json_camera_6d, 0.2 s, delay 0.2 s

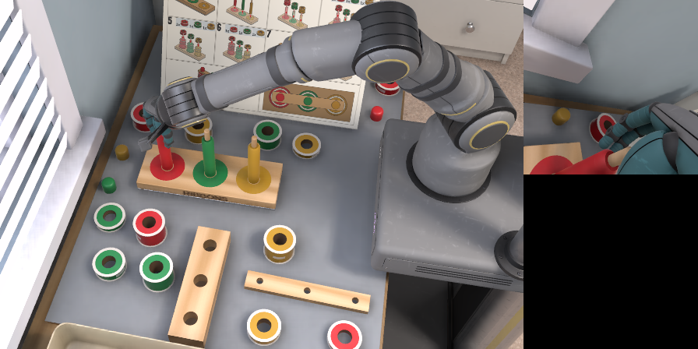R -182 -72 1200, -1 56 83, -53 -70 47, 30, tips 13 18 104, 20 60 105, 6 61 105. Base. Camera 1848, 2 -56 -83
{"arm": {"position": [-0.182, -0.072, 1.200], "rotation": [-0.847, 0.435, -0.306, -0.532, -0.702, 0.475], "gripper": 0.030, "thumb": [0.013, 0.018, 0.104], "index": [0.020, 0.060, 0.105], "middle": [0.006, 0.061, 0.105]}, "base": [0.000, 0.000, 0.000]}

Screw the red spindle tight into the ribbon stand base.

{"arm": {"position": [-0.181, -0.071, 1.200], "rotation": [-0.252, 0.796, -0.550, -0.968, -0.212, 0.136], "gripper": 0.030, "thumb": [0.012, 0.018, 0.104], "index": [0.020, 0.060, 0.105], "middle": [0.006, 0.061, 0.106]}, "base": [0.000, 0.000, 0.000]}
